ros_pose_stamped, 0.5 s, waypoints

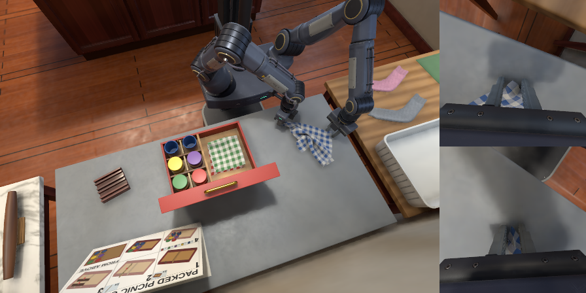R 361 64 812, 0 0 -100, -58 81 0, 20. L 484 261 812, 0 0 -100, 96 27 0, 29. Base. Camera 758 -345 1730, -36 10 -93, 30 95 -2
right_pose: {position: {x: 0.3612, y: 0.0645, z: 0.8120}, orientation: {x: 0.306, y: -0.952, z: 0.000, w: 0.000}}
right_gripper: {position: 0.0202}
left_pose: {position: {x: 0.4837, y: 0.2608, z: 0.8120}, orientation: {x: 0.606, y: 0.795, z: 0.000, w: 0.000}}
left_gripper: {position: 0.0294}
base: {forward: 0.0000, left: 0.0000, turn_left: 0.000}

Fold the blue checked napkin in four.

right_pose: {position: {x: 0.3602, y: 0.0642, z: 0.8104}, orientation: {x: 0.306, y: -0.952, z: 0.000, w: 0.000}}
right_gripper: {position: 0.0122}
left_pose: {position: {x: 0.4836, y: 0.2612, z: 0.8101}, orientation: {x: 0.606, y: 0.796, z: -0.001, w: 0.000}}
left_gripper: {position: 0.0194}
base: {forward: 0.0000, left: 0.0001, turn_left: 0.000}
